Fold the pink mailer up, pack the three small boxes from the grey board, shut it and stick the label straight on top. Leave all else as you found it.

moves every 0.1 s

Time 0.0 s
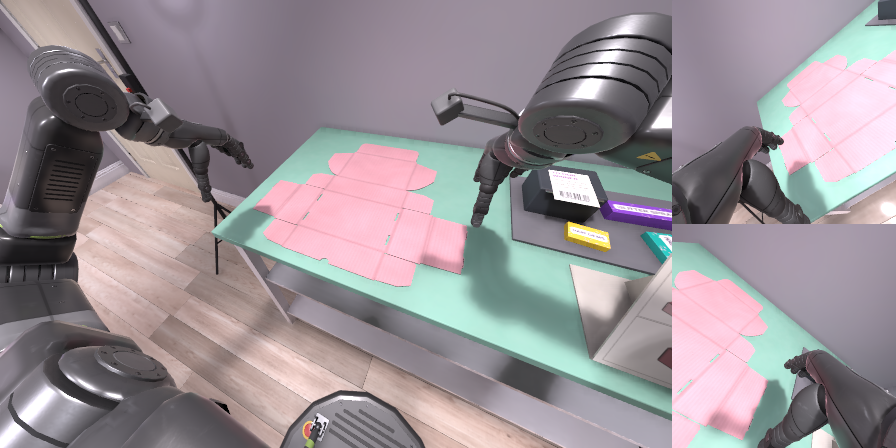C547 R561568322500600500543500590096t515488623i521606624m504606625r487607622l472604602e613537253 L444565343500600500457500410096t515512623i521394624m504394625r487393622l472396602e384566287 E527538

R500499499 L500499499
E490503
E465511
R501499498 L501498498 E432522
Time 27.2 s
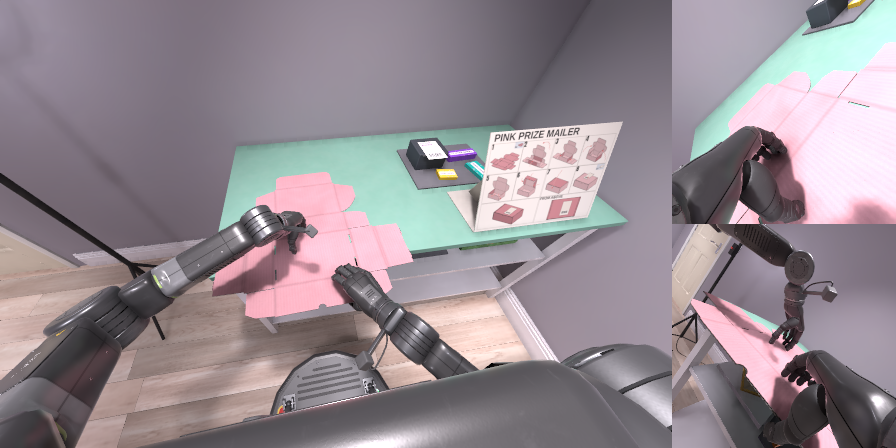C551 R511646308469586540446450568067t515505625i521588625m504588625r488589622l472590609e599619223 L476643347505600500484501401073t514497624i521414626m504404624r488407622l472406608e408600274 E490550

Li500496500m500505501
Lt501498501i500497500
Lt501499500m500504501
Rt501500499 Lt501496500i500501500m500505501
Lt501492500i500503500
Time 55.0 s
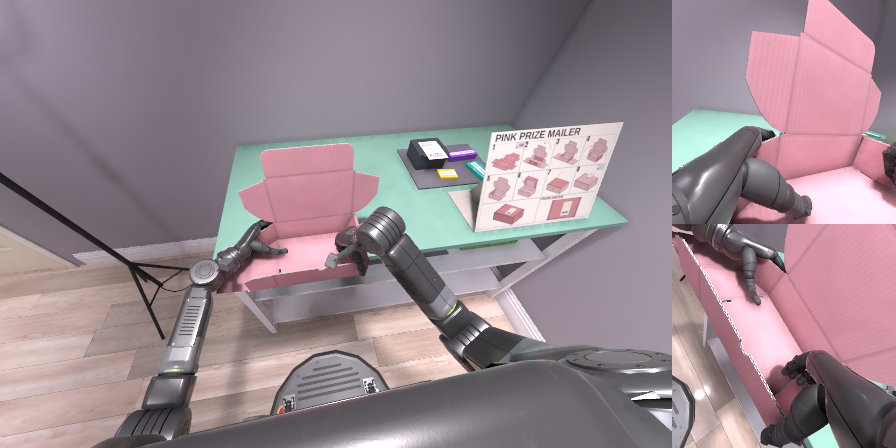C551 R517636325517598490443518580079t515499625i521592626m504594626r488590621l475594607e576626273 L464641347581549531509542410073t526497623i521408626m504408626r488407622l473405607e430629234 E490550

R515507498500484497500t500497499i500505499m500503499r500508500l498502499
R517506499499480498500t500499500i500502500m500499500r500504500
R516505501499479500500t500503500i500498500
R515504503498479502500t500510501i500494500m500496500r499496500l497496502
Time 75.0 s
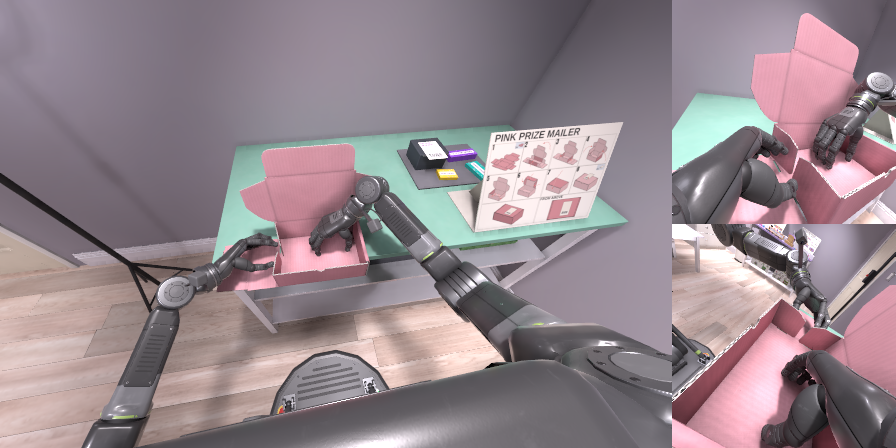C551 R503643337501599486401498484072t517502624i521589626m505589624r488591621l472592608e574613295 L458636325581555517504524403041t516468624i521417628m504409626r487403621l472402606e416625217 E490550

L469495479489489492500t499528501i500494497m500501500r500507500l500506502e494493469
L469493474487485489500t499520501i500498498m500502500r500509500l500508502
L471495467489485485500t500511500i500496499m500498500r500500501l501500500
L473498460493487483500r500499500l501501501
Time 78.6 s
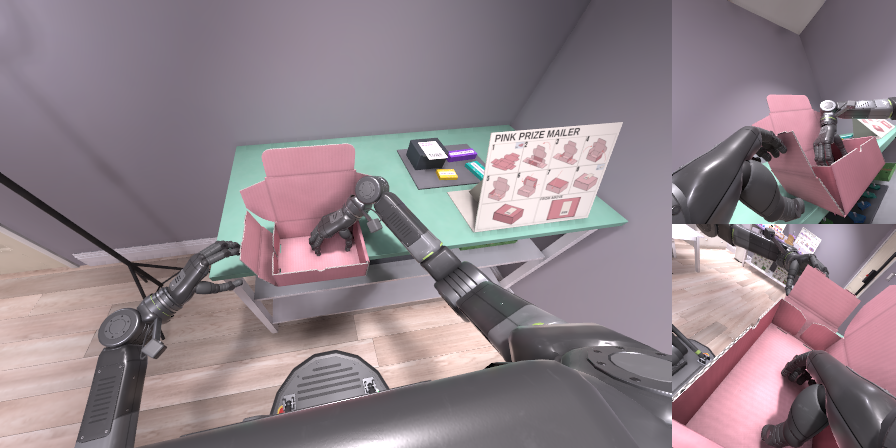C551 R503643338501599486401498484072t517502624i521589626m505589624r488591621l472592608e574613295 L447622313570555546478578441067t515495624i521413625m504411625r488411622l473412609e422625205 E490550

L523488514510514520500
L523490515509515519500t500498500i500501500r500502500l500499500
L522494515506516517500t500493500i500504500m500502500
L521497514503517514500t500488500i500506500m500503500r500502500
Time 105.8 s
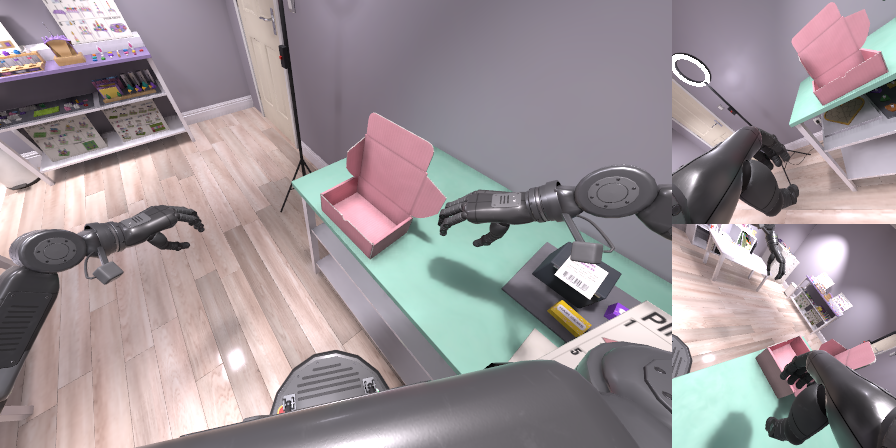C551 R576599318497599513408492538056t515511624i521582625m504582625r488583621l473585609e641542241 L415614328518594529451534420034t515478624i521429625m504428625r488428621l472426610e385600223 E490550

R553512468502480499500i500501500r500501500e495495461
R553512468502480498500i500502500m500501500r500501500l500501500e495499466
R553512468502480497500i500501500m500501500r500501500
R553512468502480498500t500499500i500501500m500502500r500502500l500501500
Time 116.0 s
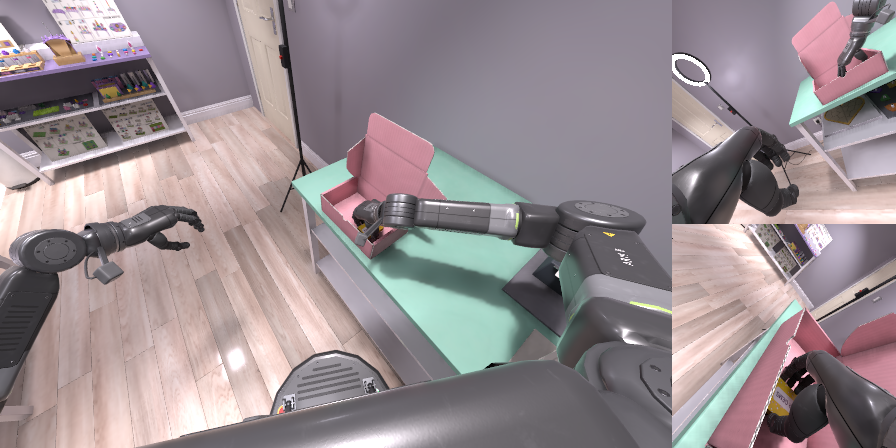C551 R529640354516598513438500579045t515516624i521576625m504576625r488572622l472572609e610574303 L415614328518594529451534420034t515478624i521429625m504428625r488428621l472426610e385600223 E490550

R501507500t500503500i500498500m500499500r500499500
Rt500499500i500501500m500501500r500501500l500501500
Rt500499500i500501500m500501500r500502500l500502500
Rt500498500i500502500m500502500r500503500l500503500
Rt500498500i500502500m500503500r500503500l500503500
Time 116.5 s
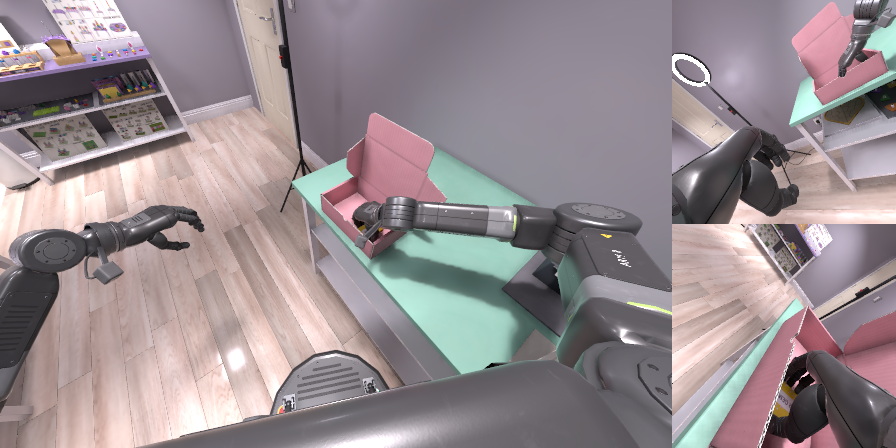C551 R529642354516598513438500579049t515514624i521578626m504578626r488573622l472574609e610575303 L415614328518594529451534420034t515478624i521429625m504428625r488428621l472426610e385600223 E490550

Rt500495500i500505500m500505500r500507500l500507500
Rt500495500i500506500m500505500r500511500l500512500
Rt500497500i500504500
hold
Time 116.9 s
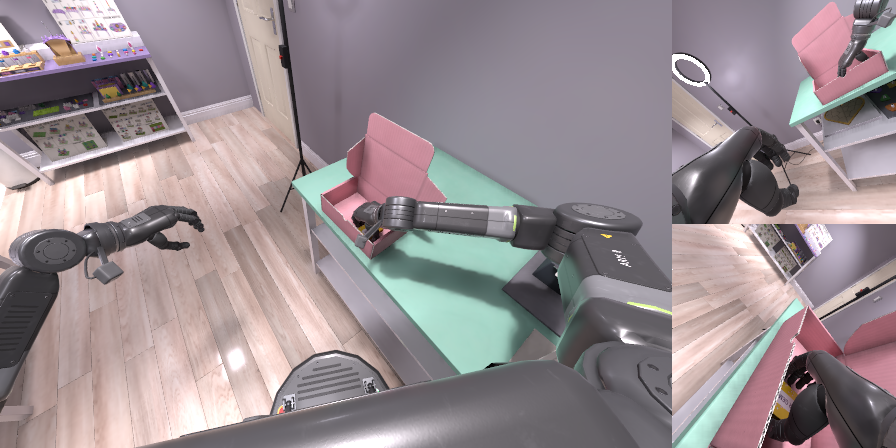C551 R529642354516598513438500579060t515509624i521584626m504584626r488584622l472586610e610575303 L415614328518594529451534420034t515478624i521429625m504428625r488428621l472426610e385600223 E490550

hold
hold
R500480499
R498460498
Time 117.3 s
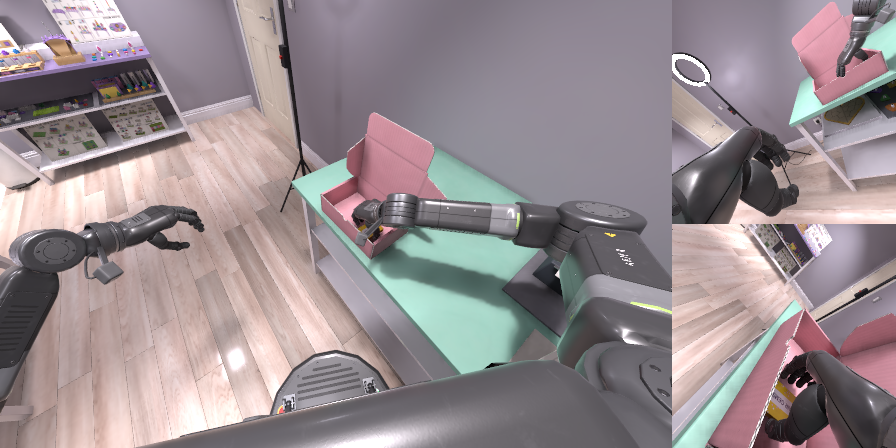C551 R529636354516598513438500579060t515509624i521584626m504584626r488585622l472587609e610574303 L415614328518594529451534420034t515478624i521429625m504428625r488428621l472426610e385600223 E490550

R495447496
R493446493e500476507
R494442494
R496438497
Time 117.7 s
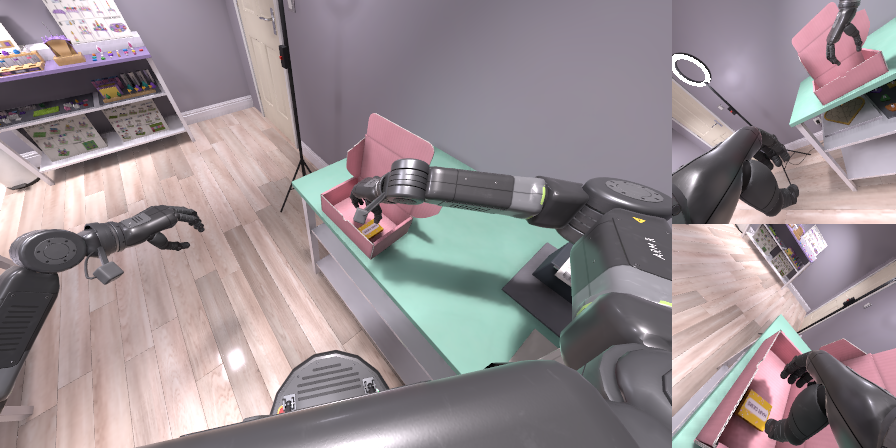C551 R527617352516598513438499579060t515509624i521584626m504584626r488585622l472587609e611565306 L415614328518594529451534420034t515478624i521429625m504428625r488428621l472426610e385600223 E490550

R499435499
R500434499
R502435499500501499500e497469505
R506435499500502499500e498468503
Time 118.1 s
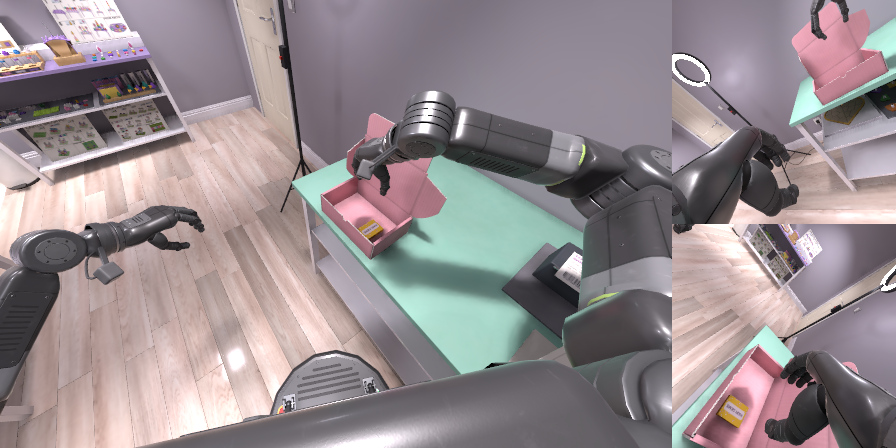C551 R527586352517598513439500579060t515509624i521584626m504584626r488585622l472587609e610554308 L415614328518594529451534420034t515478624i521429625m504428625r488428621l472426610e385600223 E490550

R516437498499505499500e503471498
R528444495499509499500e508475492
R542455492500513498500
R553468491500516497500
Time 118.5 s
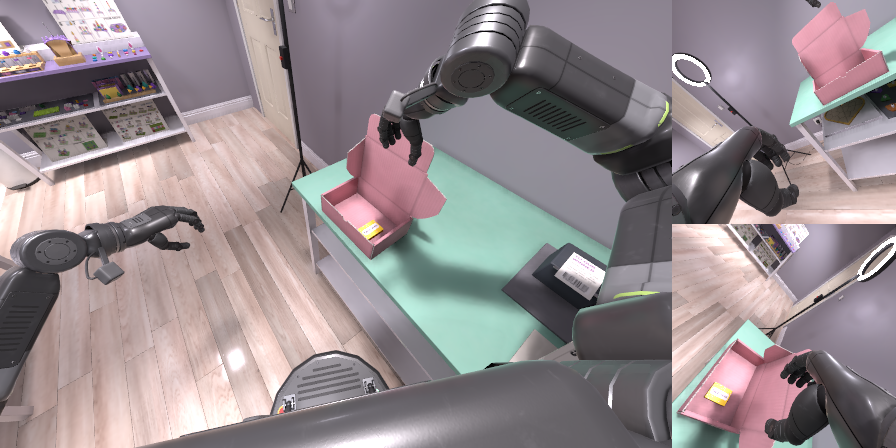C551 R541565350521597510451501587060t515509624i521584626m504584626r488585622l472587609e614543305 L415614328518594529451534420034t515478624i521429625m504428625r488428621l472426610e385600223 E490550

R560483490500518497500
R563493489500520497500
R564499489499520496500
R562503490499520496500
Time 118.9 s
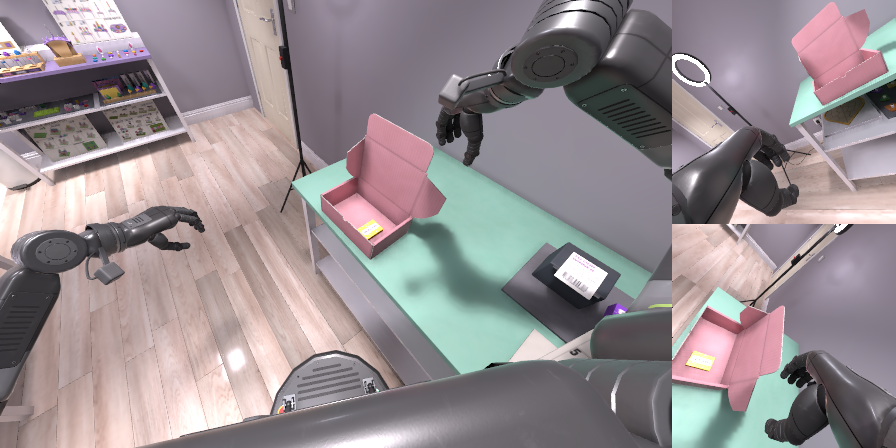C551 R567562345527596503478503597060t515509624i521584626m504584626r488585622l472587609e625543292 L415614328518594529451534420034t515478624i521429625m504428625r488428621l472426610e385600223 E490550

R560511491500519496500
R555520491500517497500
R543532493500513497500
R531544495500510498500
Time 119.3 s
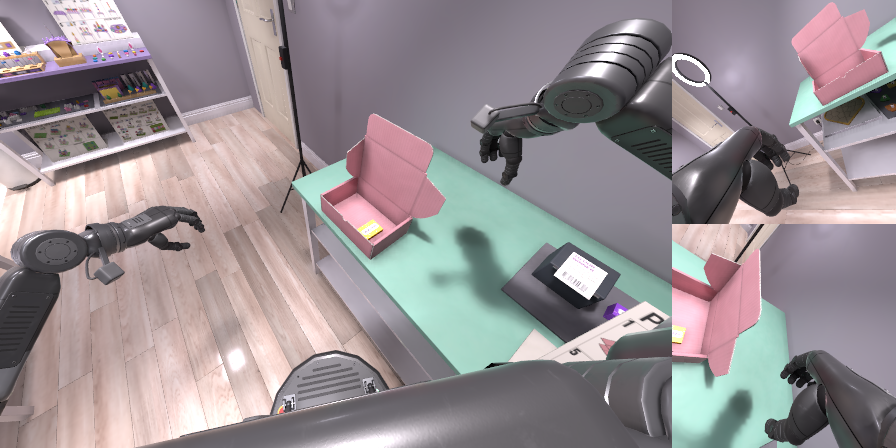C551 R588573342530595497500503600060t515509624i521584626m504584626r488585622l472587609e634547277 L415614328518594529451534420034t515478624i521429625m504428625r488428621l472426610e385600223 E490550

R517552497499506499500
R506553499
R501555500
R500551500
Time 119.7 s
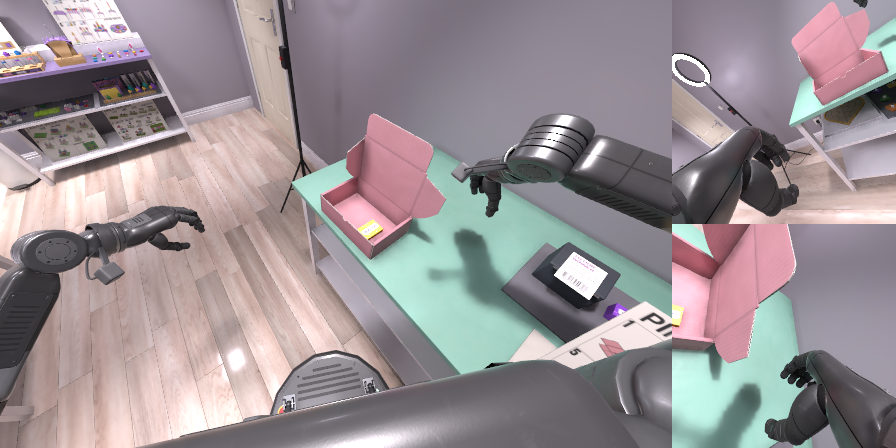C551 R591593341531595495504504600060t515509624i521584626m504584626r488585622l472587609e637551270 L415614328518594529451534420034t515478624i521429625m504428625r488428621l472426610e385600223 E490550

R499532500
R499512500
hold
hold
hold
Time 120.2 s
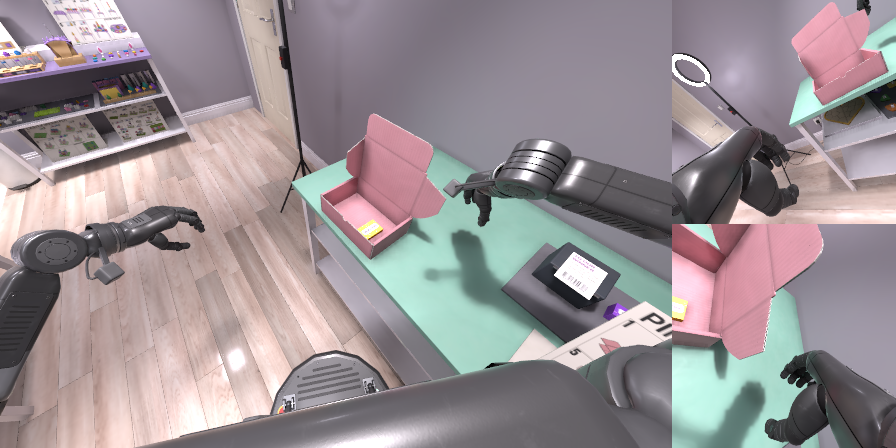C551 R591601341531595495504504600060t515509624i521584626m504584626r488585622l472587609e637552270 L415614328518594529451534420034t515478624i521429625m504428625r488428621l472426610e385600223 E490550

hold
B499500499
B492495493
B479488483
R503499498501500500500 B466481473
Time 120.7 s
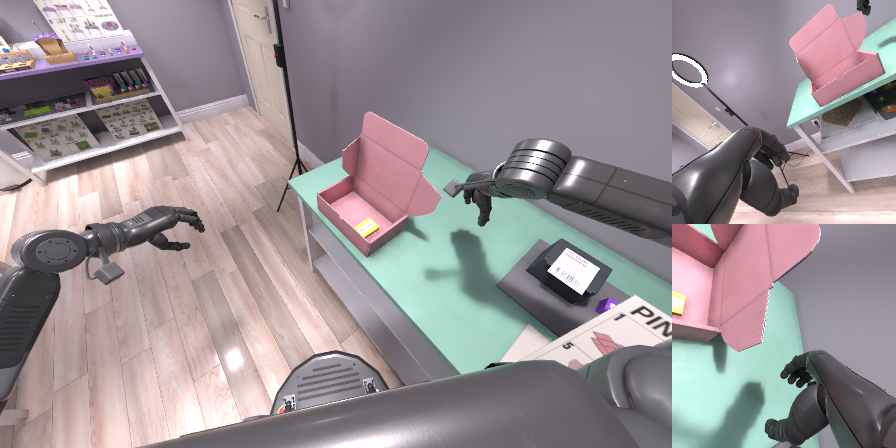C552 R591601341531595494504505600060t515509624i521584626m504584626r488585622l472587609e641552266 L416615328519594529451534420034t515478624i521429625m504428625r488428621l472426610e387600221 E490550

R506498494 B458476467
B456475465
B460478468
B471484477
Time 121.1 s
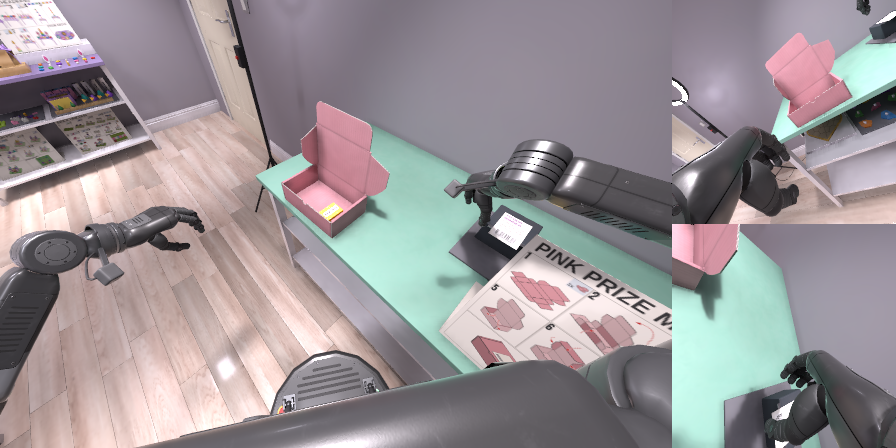C551 R590601342530595496504503600060t515509624i521584626m504584626r488585622l472587609e636552271 L415614328518594530451534420034t515478624i521429625m504428625r488428621l472426610e383600224 E490550

B486492488
hold
hold
hold
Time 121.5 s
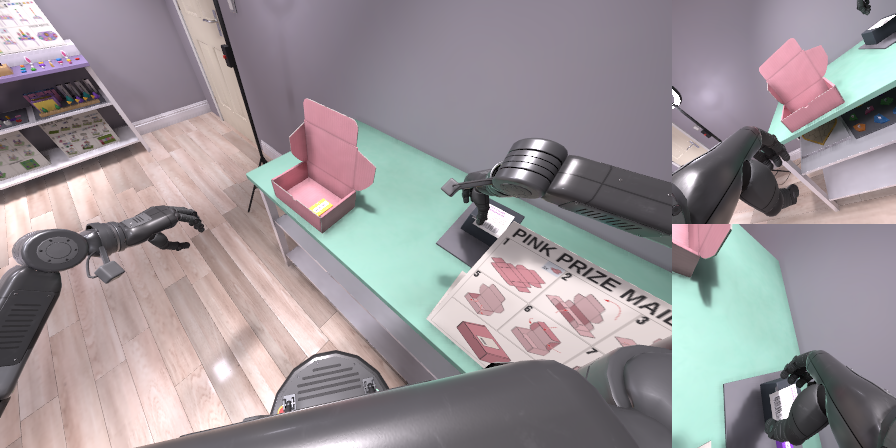C551 R590601342531595495504504600060t515509624i521584626m504584626r488585622l472587609e637552271 L415615329518594529451534420034t515478624i521429625m504428625r488428621l472426610e385600223 E490550

hold
hold
hold
hold
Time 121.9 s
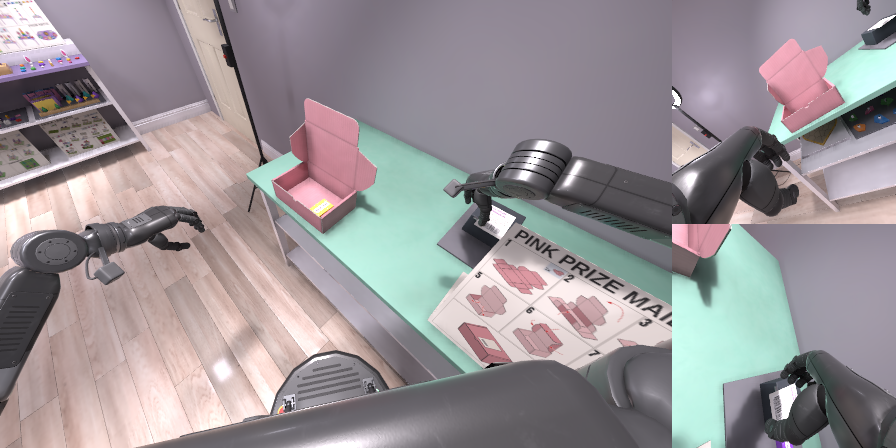C551 R591601341531595495504504600060t515509624i521584626m504584626r488585622l472587609e637552270 L415614328518594529451534420034t515478624i521429625m504428625r488428621l472426610e384600223 E490550

hold
R520506498500506499500
R541513494500513498500t500501500r500499500l501499500
R552516492500516497500
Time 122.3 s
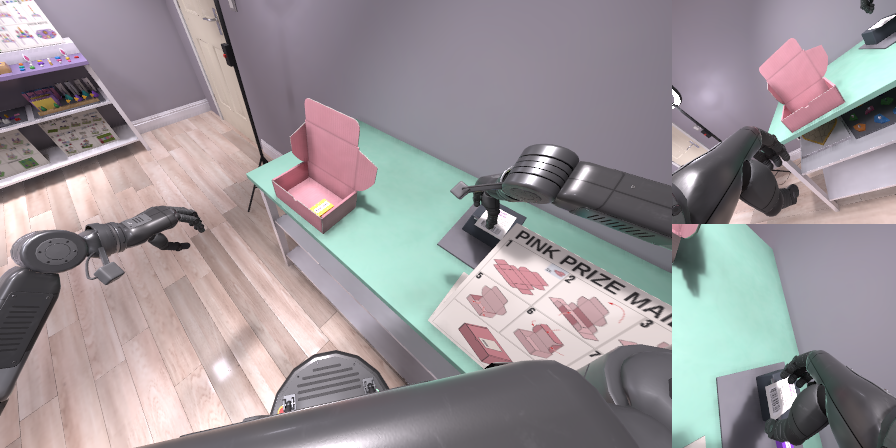C551 R599604340532595493513504599060t515509624i521584626m504584626r488585622l472587609e639551265 L415614328518594529451534420034t515478624i521429625m504428625r488428621l472426610e385600223 E490550

R552516492500516497500i500499500m500499500
R551516493500516497500
R550516493500516497500i500501500r500499500
R550515493500516497500i500499500
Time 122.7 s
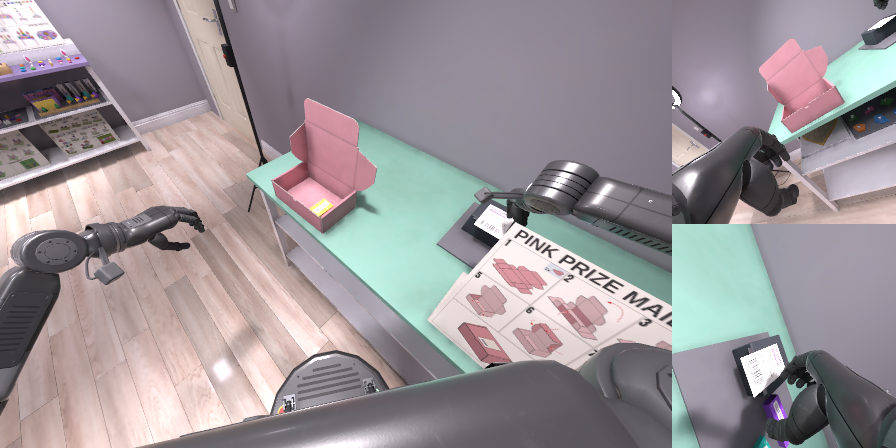C551 R621611337533593485535503593058t515510624i521584626m504583626r488584622l473586609e640549257 L415614328518594529451534420034t515478624i521429625m504428625r488428621l472426610e384600223 E490550

R551515493500515497500t500501500i500499500l500499500
R551516492499515497500
R550516492500516498500
R550515493500516497500m500499500
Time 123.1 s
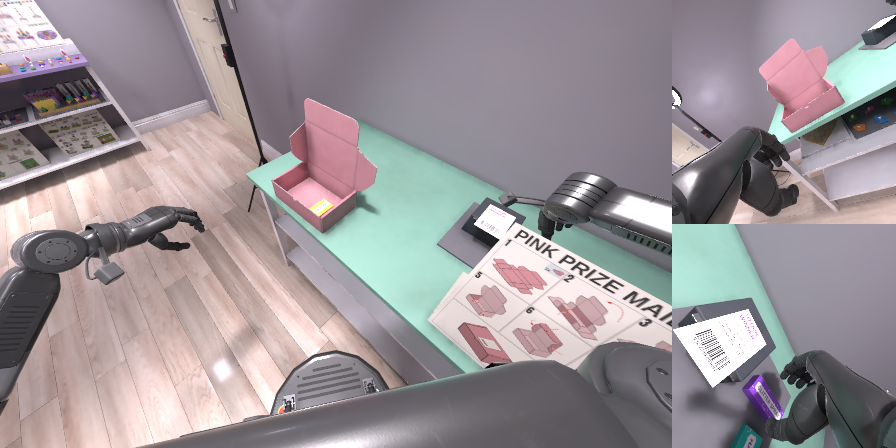C551 R642618333531592477556502583057t515511624i521583626m504583626r488583622l473585609e641548254 L415614328518594529451534420034t515478624i521429625m504428625r488428621l472426610e384600223 E490550

R547514494500514497500
R529509496500509498500
R510503499
hold
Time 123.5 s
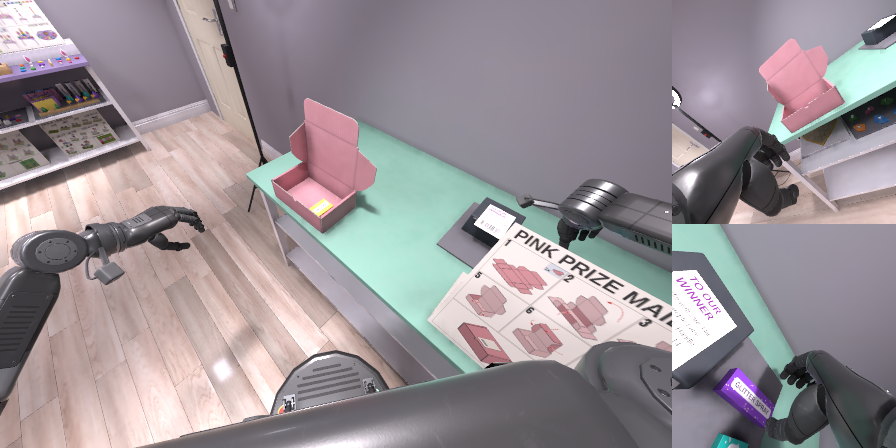C551 R656622331530591472567500574057t515511624i521583626m504582626r488583622l473585609e641548254 L415614328518594529451534420034t515478624i521429625m504428625r488428621l472426610e384600223 E490550

hold
hold
hold
hold
R498498501
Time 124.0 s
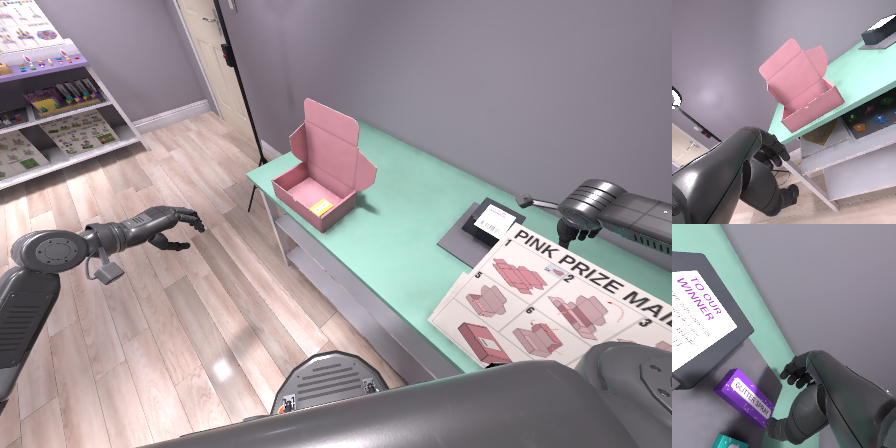C551 R656622331530591473567500574057t515511624i521583626m504582626r488583622l473585609e641548254 L415614328518594529451534420034t515478624i521429625m504428625r488428621l472426610e384600223 E490550

hold
hold
hold
R499512499
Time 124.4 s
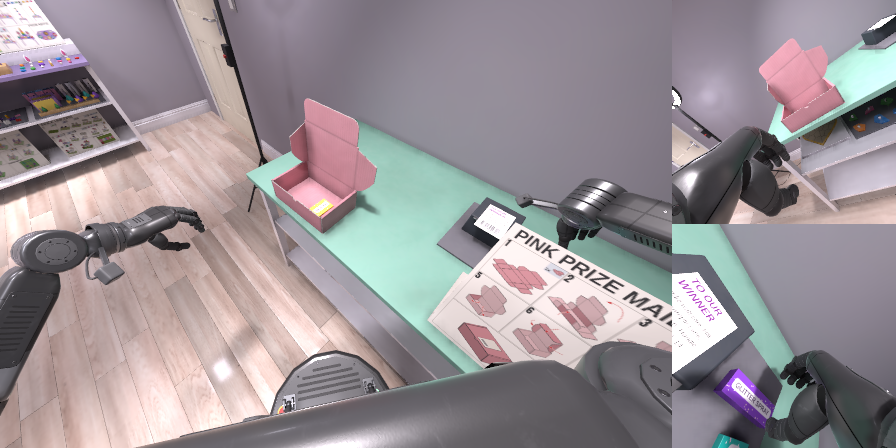C551 R655622332530591473567500574057t515511624i521583626m504582626r488583622l473585609e641548254 L415614328518594529451534420034t515478624i521429625m504428625r488428621l472426610e384600223 E490550

R499524498
R499529497
R498528497r500499500
R499523498t500501500i500499500
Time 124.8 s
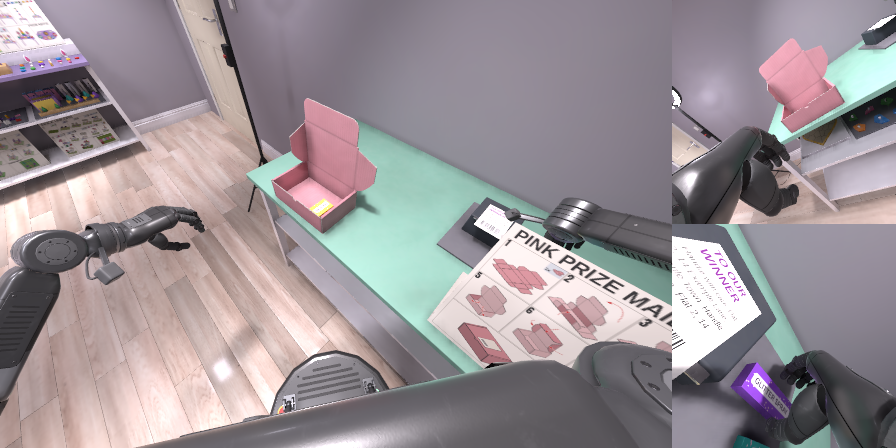C551 R655635330530591472567500574057t515511624i521583626m504582626r488583622l473585609e640550258 L415614328518594529451534420034t515478624i521429625m504428625r488428621l472426610e384600223 E490550

R499517500t500501500i500500499r500499500l500499500
R499514500t500505500i500498500m500498500r500499500
R499512500t500501500i500499500m500499500
R499507500
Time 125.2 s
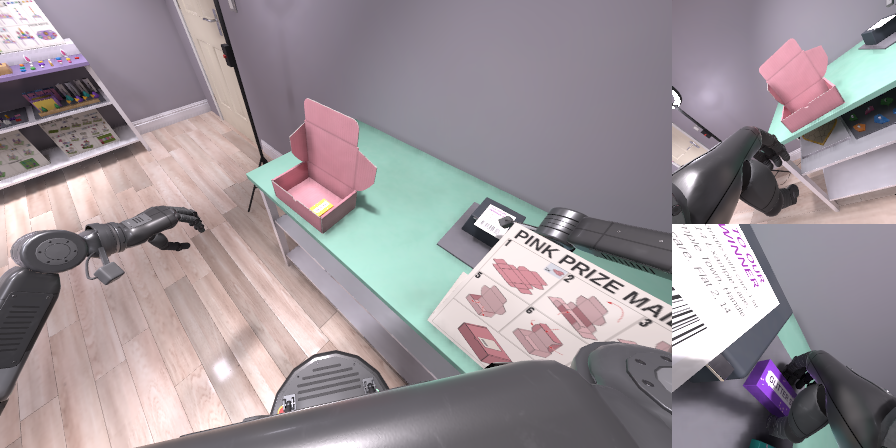C551 R655641330530591473567500574053t515514624i521581625m504581626r488582622l473584609e640552260 L415614328518594529451534420034t515478624i521429625m504428625r488428621l472426610e384600223 E490550

hold
hold
Rt500502500i500497500m500497500r500497500l500499500
Rt500505500i500495500m500495500r500495500l500496500
Ri500495500m500494500r500495500
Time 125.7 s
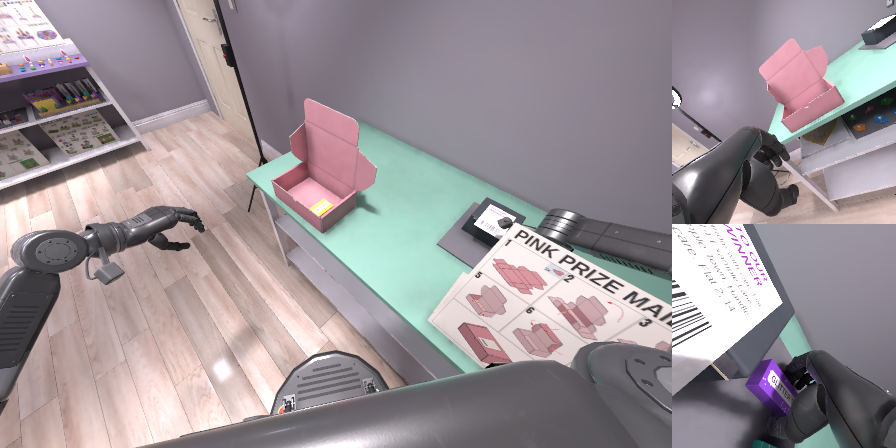C551 R655641330530591473567500574049t515515624i521579625m504579626r488579622l473582610e640552261 L415614328518594529451534420034t515478624i521429625m504428625r488428621l472426610e384600223 E490550

Rt500504500i500495500m500494500r500495500l500497500
Rt500504500i500495500m500494500r500495500l500497500
Rt500504500i500495500m500494500r500495500l500497500
Rt500499500i500495500m500499500r500495500l500497500
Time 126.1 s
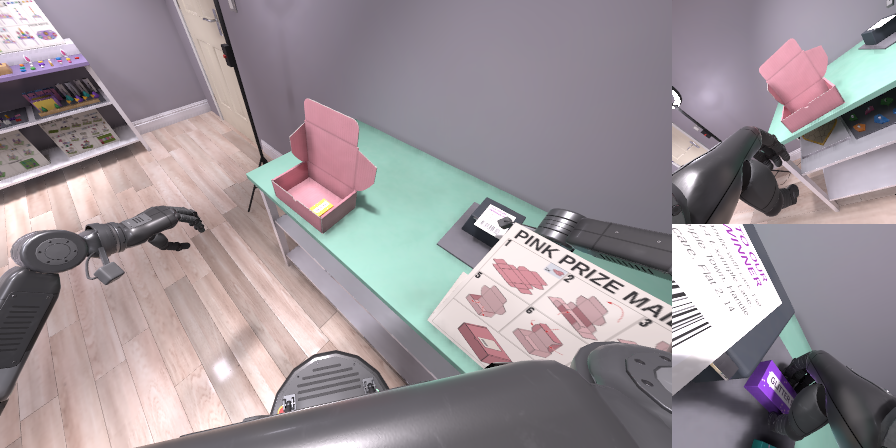C551 R655641330530591473567500574040t515518625i521573625m504573626r488574622l473578609e640552261 L415614328518594529451534420034t515478624i521429625m504428625r488428621l472426610e384600223 E490550

Rt500502500i500499500m500499499r500494500l500494500
Rt500508499i500498500m500498499l500492500
Rt501513498i500497499m500497499r500499500
R500497500t501514498i500496499m500497499r500498499
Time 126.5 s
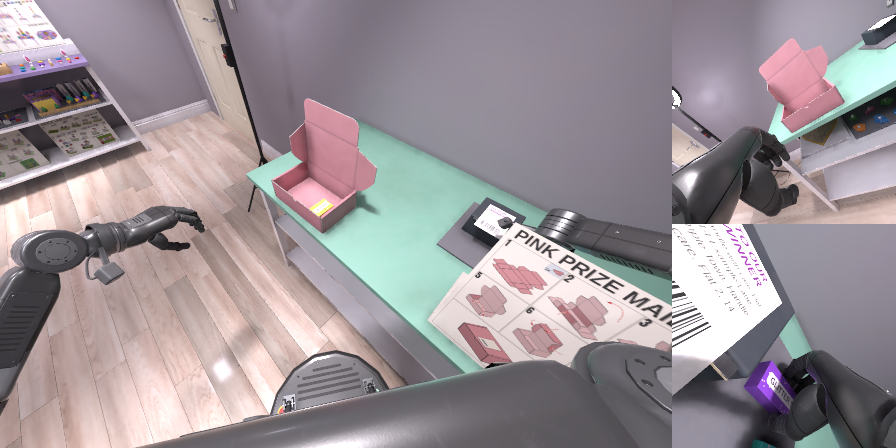C551 R655641330530591473567500574038t515518625i521572626m504572625r488571622l473570610e640552261 L415614328518594529451534420034t515478624i521429625m504428625r488428621l472426610e384600223 E490550

R500488501t501514498i500494499m500495499l500498500
R499477501t500512498
R499466500t499512498
R499461500r500498500
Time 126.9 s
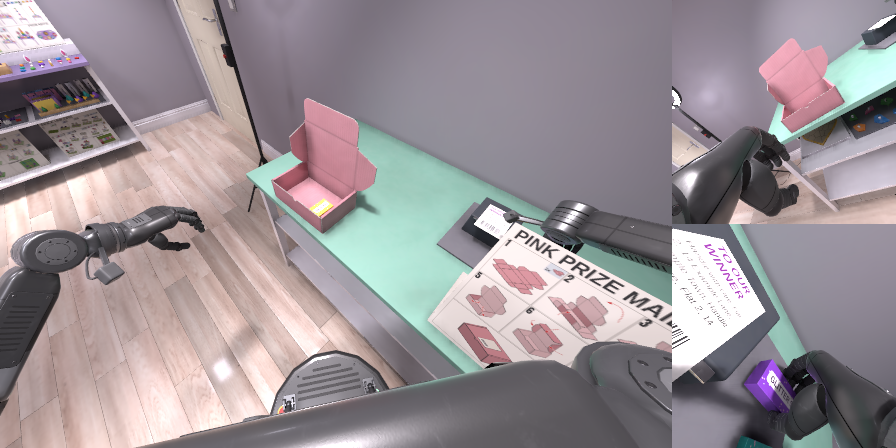C551 R655633330530591473567500574037t516519625i521572626m504571625r487570622l473568610e640550257 L415614328518594529451534420034t515478624i521429625m504428625r488428621l472426610e384600223 E490550

R499472500
R499489500
hold
hold
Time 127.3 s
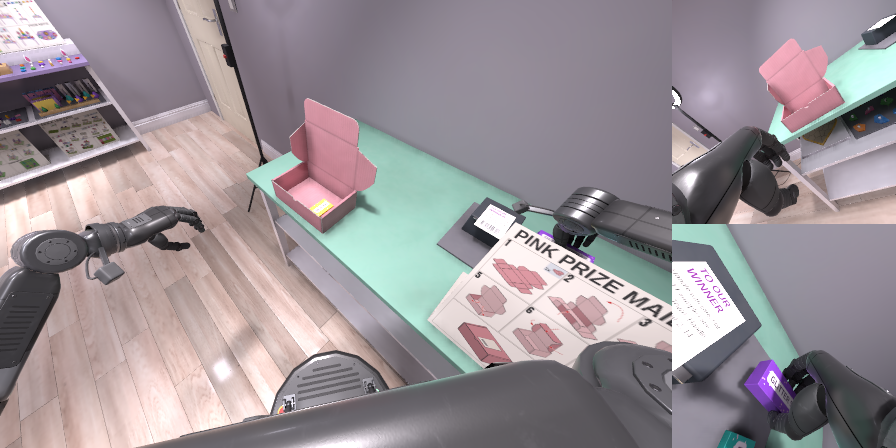C551 R655626330530591473567500574037t516519625i521572626m504571625r487570622l473568610e641548255 L415614328518594529451534420034t515478624i521429625m504428625r488428621l472426610e384600223 E490550

hold
R499474501e502501492
R496449501t498512498
R484443504500496500500
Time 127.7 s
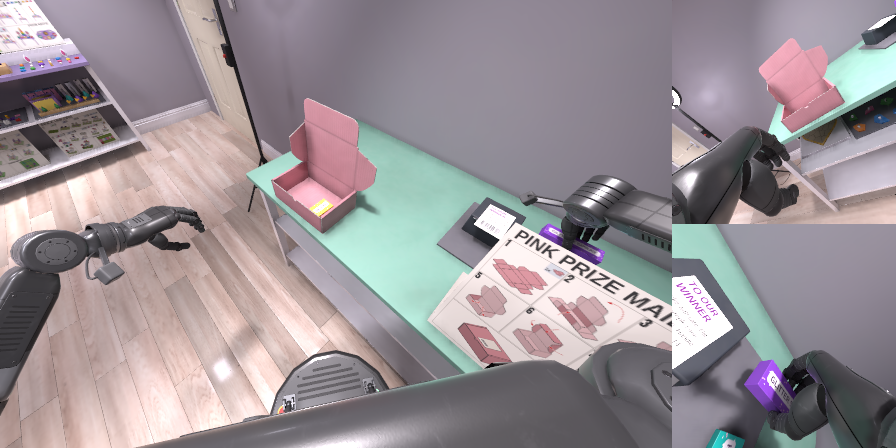C551 R654616331530591473567500574037t516519625i521572626m504571625r487570622l473568610e641548251 L415614328518594529451534420034t515478624i521429625m504428625r488428621l472426610e384600223 E490550

R469452507499490500500
R453467512500485500500
R444481514500483500500
R439491515500482500500
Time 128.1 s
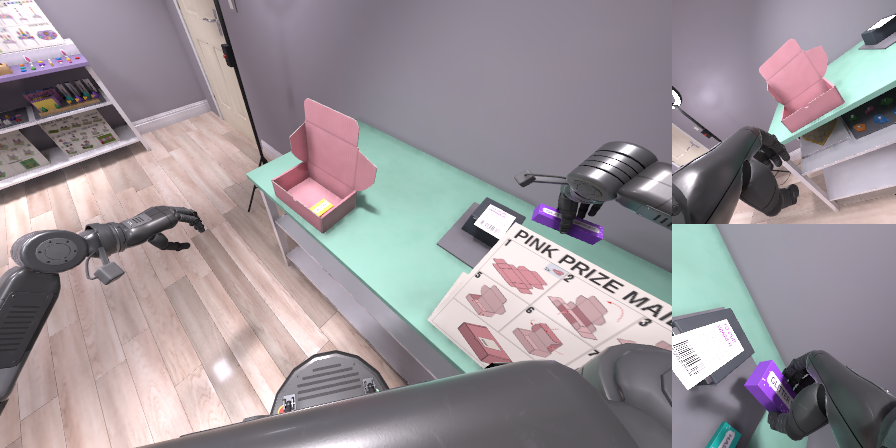C551 R641602334534591478554500584037t515519625i521572626m504571625r487571622l473568610e641548252 L415614328518594529451534420034t515478624i521429625m504428625r488428621l472426610e384600223 E490550

R438496515499481500500
R438499514499480500500
R438500513500481500500
R439500511500481501500
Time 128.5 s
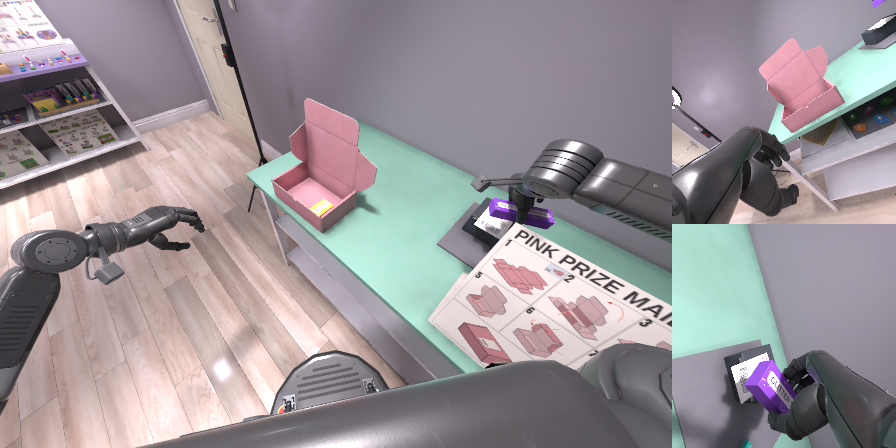C551 R615600340539591488529500596037t515519625i521572626m504571625r487571622l473568610e639551263 L415614328518594529451534420034t515478624i521429625m504428625r488428621l472426610e384600223 E490550

R438500509500481501500
R438499506500481500500e489508533
R438499502500480500500e487505533
R439499497500480500500
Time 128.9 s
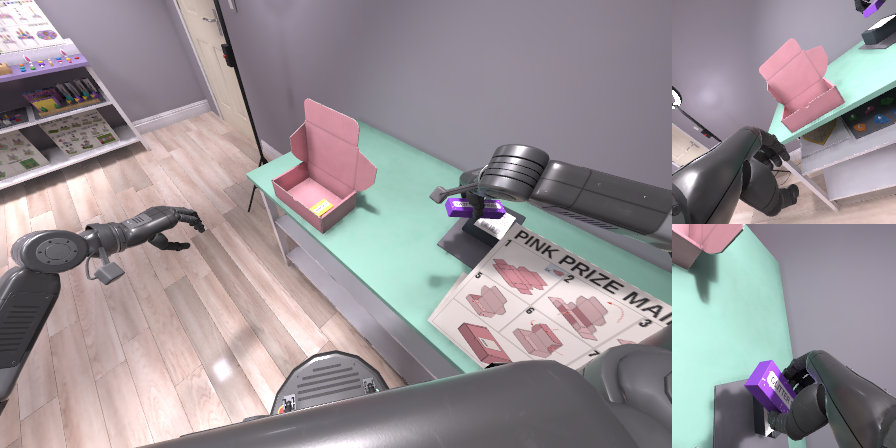C551 R586600343541591501497500600037t515519625i521572626m504571625r487571622l473568610e634554277 L415614328518594529451534420034t515478624i521429625m504428625r488428621l472426610e385600223 E490550

R440500492500481501500
R443502489500482501500
R450504488500484500500
R469503492500490500500
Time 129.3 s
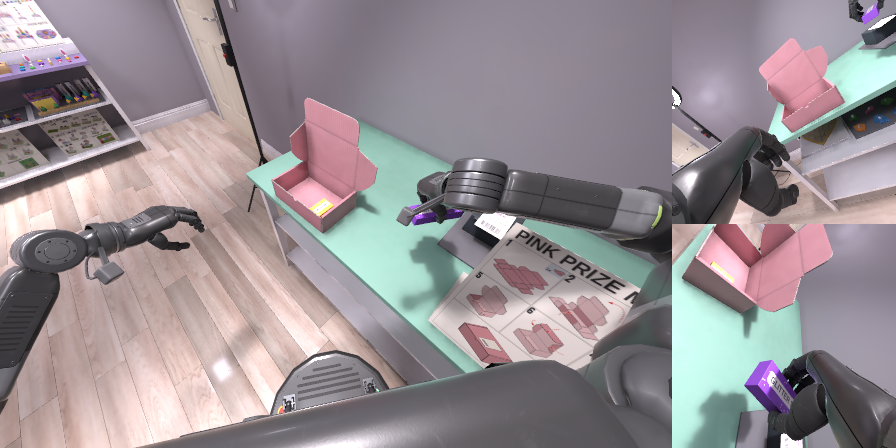C551 R562601339539591512471500596037t515519625i521572626m504571625r487571622l473568610e627558290 L415614328518594529451534420034t515478624i521429625m504428625r488428621l472426610e385600223 E490550

hold
hold
Rt498512498r501497499
hold
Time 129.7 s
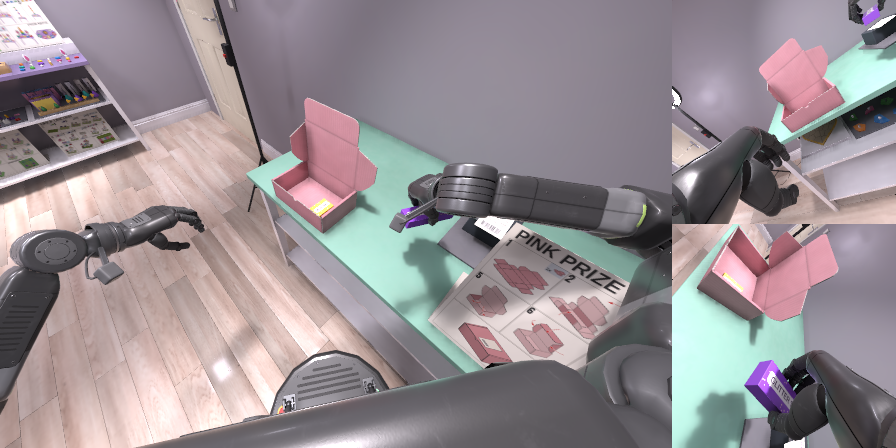C551 R559602339539591513468500595037t515519625i521572626m504571625r487571622l473568610e626558291 L415614328518594529451534420034t515478624i521429625m504428625r488428621l472426610e385600223 E490550

R500499500
B500501499
B503505493
B509514481
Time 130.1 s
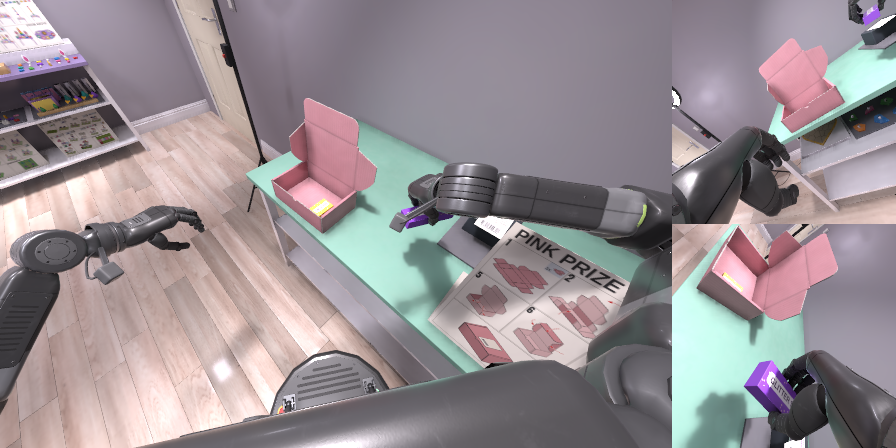C551 R559602339539591513468500595037t515519625i521571626m504571625r488571622l473568610e625558292 L415614328518594529451534420034t515478624i521429625m504428625r488428621l472426610e384600223 E490550

B516524468
B523534455
B529541445
B533547437
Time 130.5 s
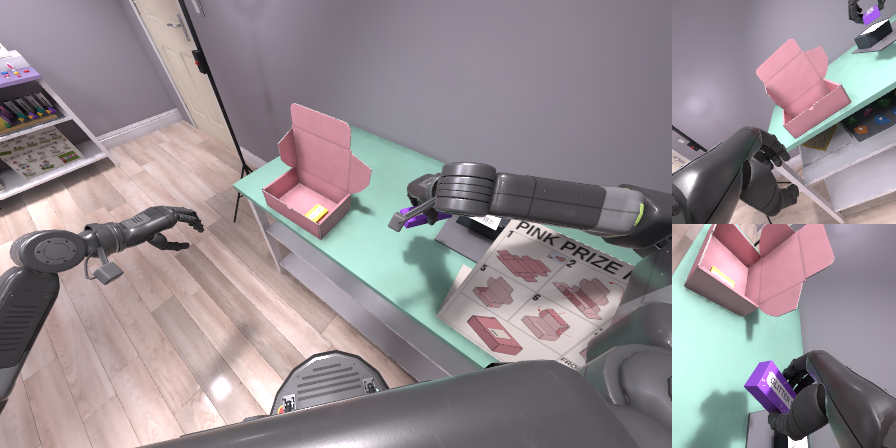C551 R558601339538591513468500595037t515519625i521571626m504571625r488571622l473568610e622558291 L414614328518594529451534420034t515478624i521429625m504428625r488428621l472426610e380600228 E490550

B535549433
B537552429
B537551429
B536550431
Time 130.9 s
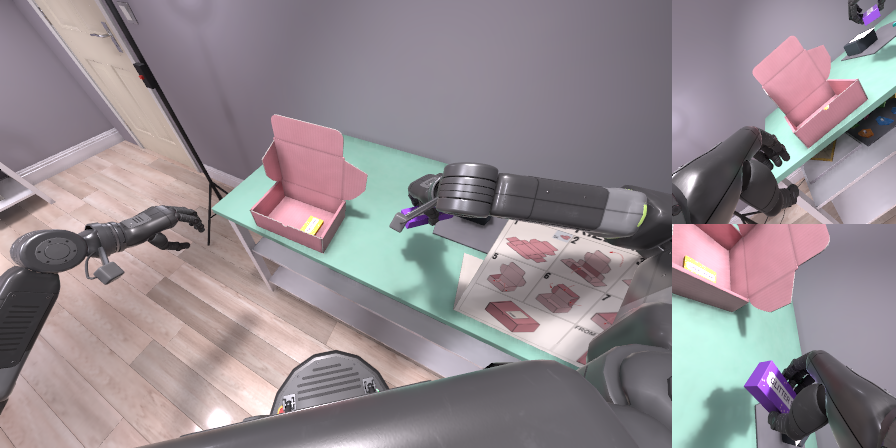C551 R559601339539591513468500595037t515519625i521571626m504571625r488571622l473568610e624558290 L415614328518594529451534420034t515478624i521429625m504428625r488428621l472426610e381600228 E490550

B533546437
B528540445
B523533455
B517525467
